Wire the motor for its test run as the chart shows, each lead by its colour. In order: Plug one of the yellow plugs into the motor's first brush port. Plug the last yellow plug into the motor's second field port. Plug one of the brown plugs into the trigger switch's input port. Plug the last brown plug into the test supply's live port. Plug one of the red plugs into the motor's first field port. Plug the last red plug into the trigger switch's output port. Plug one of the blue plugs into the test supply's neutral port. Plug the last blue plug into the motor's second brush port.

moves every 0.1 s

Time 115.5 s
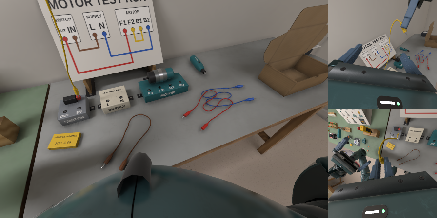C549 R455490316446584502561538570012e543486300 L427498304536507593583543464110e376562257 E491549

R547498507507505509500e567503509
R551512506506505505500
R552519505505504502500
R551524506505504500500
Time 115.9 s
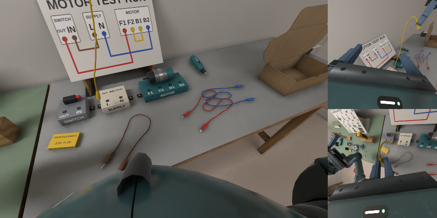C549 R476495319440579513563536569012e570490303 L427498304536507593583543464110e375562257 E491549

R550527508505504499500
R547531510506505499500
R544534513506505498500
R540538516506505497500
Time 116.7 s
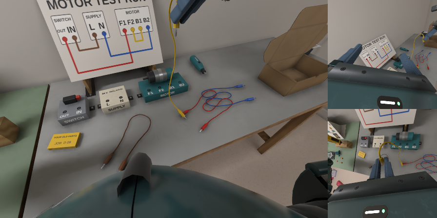C549 R508527332449578535574519564012e604509298 L427498304536507593583543464110e375562257 E491549

R515549525507504496500
R511550527506504496500
R509549527507504497500
R509549526507503498500
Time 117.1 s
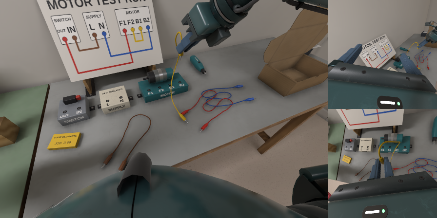C549 R513548343455577546578510562012e608519298 L427498304536507593583543464110e375562256 E491549

R508549526507503498500e505519501
R507550527507502499500e502518502
R506549527507502499500
R506549527507502500500
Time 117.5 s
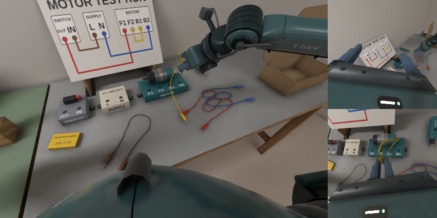C549 R515569354457572554580503560012e610527299 L427498304536507593583543464110e375562257 E491549

R504549527507502502500
R502544524507501502500
R501536519505500502500
R500524513504500502500
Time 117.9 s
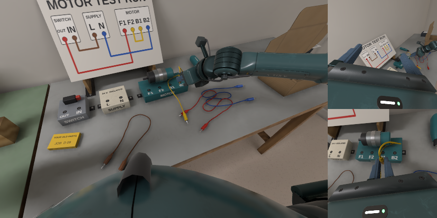C549 R516586363455567560580500560012e609537301 L427498304536507593583543464110e375562256 E491549

R500515508
R500508505501501501500e500501501
hold
R500501501
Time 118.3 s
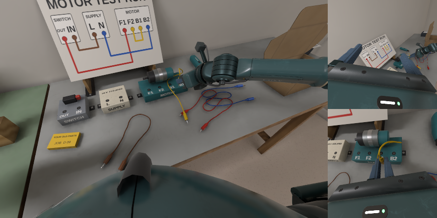C549 R516589365455565561581500559012e608539301 L427497304536507593583543464110e375561257 E491549

R500500501501500500500
hold
hold
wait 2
R493502506
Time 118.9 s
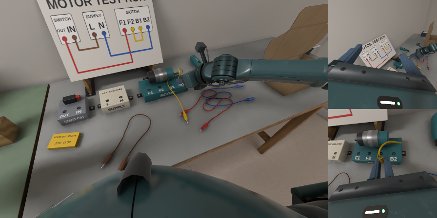C549 R516589365455564562581500559012e608539301 L427497304536507593583543464110e375561257 E491549

R487505514
R482506518
R483506518
R486506514
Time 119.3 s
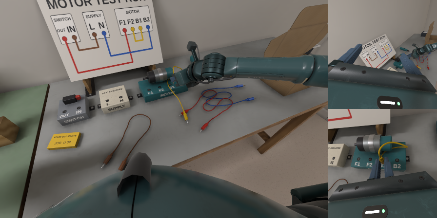C549 R510591372455565562581500559012e601541307 L427497304536507593583543464110e375561256 E491549

R490506510
R495506506
R499507502
R500510500
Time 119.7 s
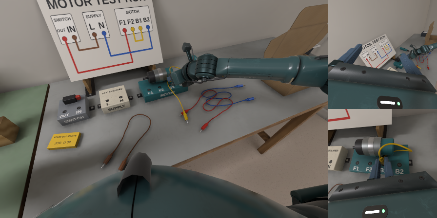C549 R507594375455565562581500559012e598543309 L427497304536507593583543464110e375561257 E491549

R500512500
R500509500
hold
hold
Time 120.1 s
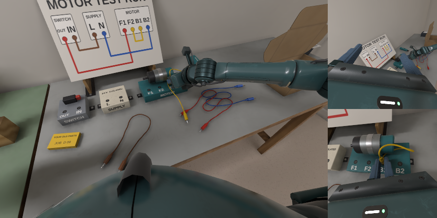C549 R507597375455564562581500559012e598545309 L427497304536507593583543464110e375561257 E491549

hold
R500510500498500499500
R500516500497500498500e495501503
R500518500e495501503
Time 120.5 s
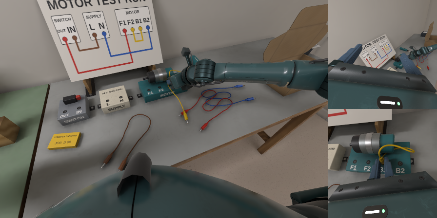C549 R507598375455564562581499559012e597545310 L427497304536507593583543464110e375561257 E491549

R500520500497500498500
R500518500
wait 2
R501518499
hold
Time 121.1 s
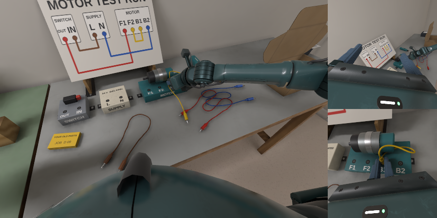C549 R507599375455564562581499559012e597545310 L427497304536507593583543464110e375561257 E491549

hold
R501509499497500499500
R501500499498500500500
R500498499499500500500
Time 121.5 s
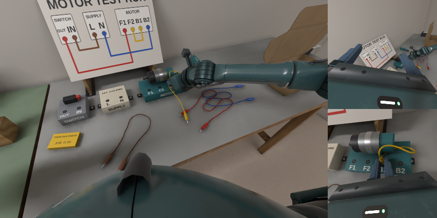C549 R507599375455564562581500559012e598545309 L427497304536507593583543464110e375561256 E491549

hold
hold
hold
R501498499500500500516
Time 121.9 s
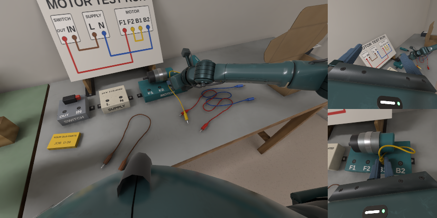C549 R507599375455565562581500559012e597545309 L427497304536507593583543464110e375561256 E491549

hold
hold
hold
R501499498
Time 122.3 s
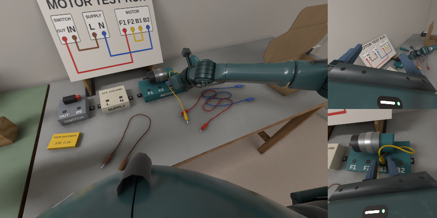C549 R507598374455565562581500559028e598544309 L427497304536507593583543464110e375561256 E491549

R507493489498501499500
R513487480495501498500
R517484472489503496500
R517485469485504494503e509476494 Le500500499
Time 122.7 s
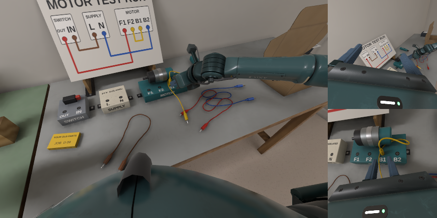C549 R513593366460573556583503556028e602540306 L427497304536507593583543464110e375561257 E491549

R513488470482505493500e502476498
R510492474481505492503
R508496477481505492500
R506496480482505492500
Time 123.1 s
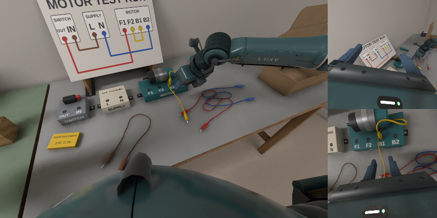C549 R517589355472589537587507548034e602532306 L427497304536507593583543464110e375561256 E491549

R505497482482505492500
R504498483482505493505
R504500484482506493500
R504502484482506492500
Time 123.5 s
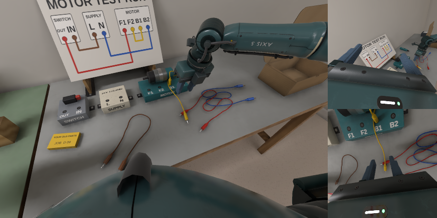C549 R519589348484598515592509539039e597529309 L427497304536507593583543464110e375561256 E491549

R504504485482505492500
R503505486482505493500
R503507487482505493500
R503508488482505493500
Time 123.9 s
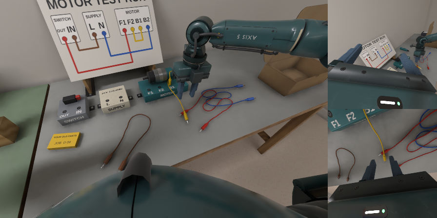C549 R521591342495599489595508530039e590529313 L427497304536507593583543464110e375561256 E491549

R503509489483505492500
R503510489483505492500
R503512489482505493500
R503512490483505493500e482507507
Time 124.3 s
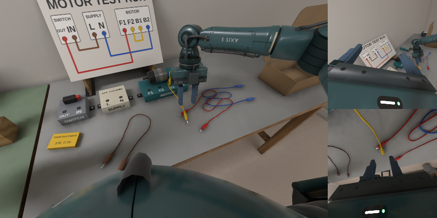C549 R522595338504593464598504521039e583532316 L427497304536507593583543464110e375561256 E491549

R502511492486504494500
R501508495489503495500
R501506497493502497500
R501503498496502498500
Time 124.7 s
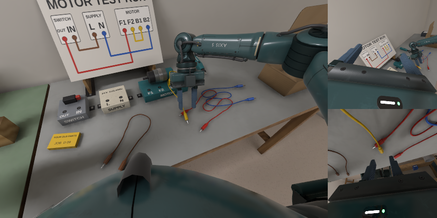C549 R522599335508587451599500517039e577535318 L427497304536507593583543464110e375561256 E491549

hold
hold
hold
R500512498507498501489
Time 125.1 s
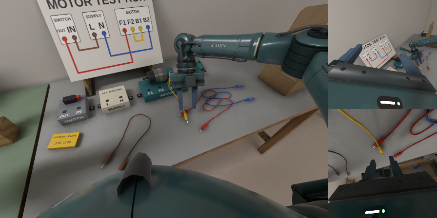C549 R522599335508587451599500516039e577535318 L427497304536507593583543464110e375561256 E491549

R501523496512496502500
R501524496510497502500
R500519498506499502500
R500513499
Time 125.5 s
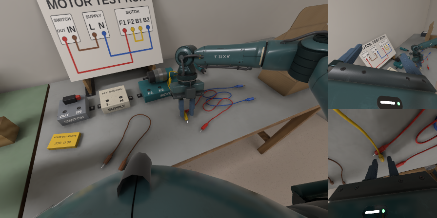C549 R523608334507593463598500520028e581537317 L427497304536507593583543464110e375561256 E491549

R500507499
R500503501
R500502501
hold
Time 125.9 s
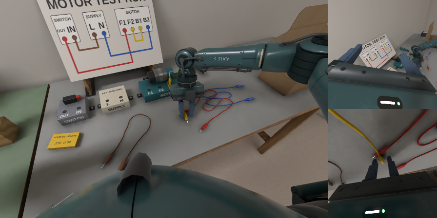C549 R523610334507593463598500520028e581538317 L427497304536507593583543464110e375561256 E491549

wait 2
R499500501
R499501501500500500473
R500501501
hold
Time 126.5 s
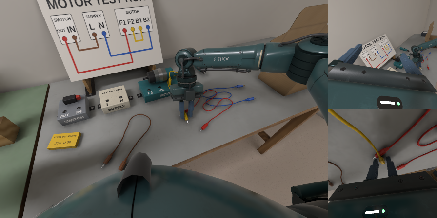C549 R523610334507593463598500520019e581538317 L427497304536507593583543464110e375561256 E491549

hold
hold
hold
R500498500
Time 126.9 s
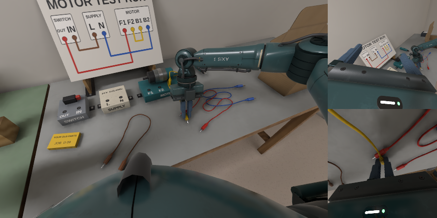C549 R523610334507593463598500520012e581538317 L427497304536507593583543464110e375561256 E491549

R499488500503499502500
R497477501507497505500
R495472503511496508500
R494472504514496510500
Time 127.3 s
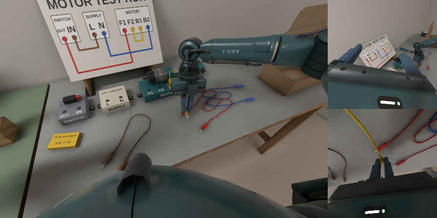C549 R521601335500597475597506524012e585534315 L427497304536507593583543464110e375561256 E491549

R492474505516495511500
R491478505516495511500
R491481506516495510500
R491484508516495510500
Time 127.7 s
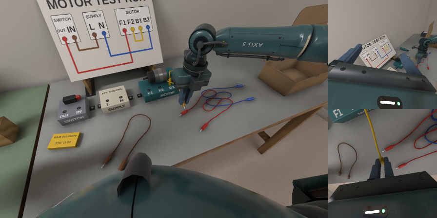C549 R517592337486599497593514534012e594530311 L427497304536507593583543464110e375561256 E491549

R490488510517494509500
R490491512517495509500
R490493514518495509500
R490495515518495508500
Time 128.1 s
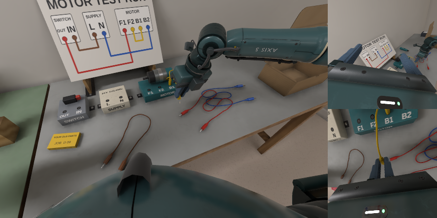C549 R513588343473594520588516545012e599530308 L427497304536507593583543464110e375561256 E491549

R489497517518495507500e507503496
R489499518518496507500e505503497
R489501519518496507500
R489503520519496506500
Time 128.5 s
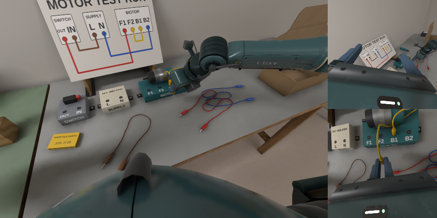C549 R508588350462583542583511554012e601532307 L427498304536507593583543464110e375561256 E491549

R489503521519496506500
R489504521519497505500
R491503518516498504500
R493502514512498503500
